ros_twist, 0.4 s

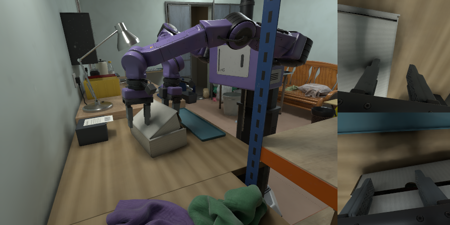R 508 18 80, 12 -2 -99, 3 100 -1, 76. L 663 70 102, 8 0 -100, 99 -6 8, 50. Base. Camera 850 636 340, -45 -83 -33, -86 50 -6

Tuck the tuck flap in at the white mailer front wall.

right_twist: {linear: {x: -0.050, y: 0.004, z: 0.002}, angular: {x: 0.00, y: 0.00, z: 0.00}}
right_gripper: {position: 0.076}
left_twist: {linear: {x: 0.000, y: 0.000, z: 0.000}, angular: {x: 0.00, y: 0.00, z: 0.00}}
left_gripper: {position: 0.054}
cmd_vel: {linear: {x: 0.000, y: 0.000}, angular: {z: 0.000}}
